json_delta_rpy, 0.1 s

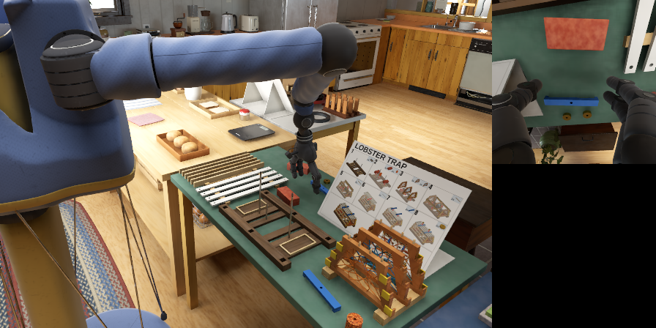R 827 -29 850, 14 0 -99, -1 100 0, 115, tips 0 -70 177, 15 68 178, -15 68 178. Camera 96 -1127 1575, 35 82 -45, 92 -39 1

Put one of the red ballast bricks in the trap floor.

{"arm": {"position": {"x": -11.9, "y": -0.8, "z": -0.3}}}
